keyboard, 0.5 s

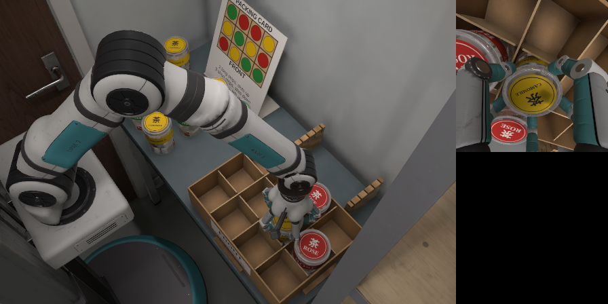R 127 1009 420, 0 100 0, -18 0 98, 83, tips 0 -49 147, 47 -16 146, 29 40 147, -29 40 146, -47 -15 146. Base. Camera 1155, -2 85 52, 100 2 0

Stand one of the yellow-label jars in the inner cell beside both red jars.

> a3 r4 q1 z9 thumb 0 -8 1 index 8 -2 0 middle 5 6 0 ring -6 6 1 little -8 -3 0
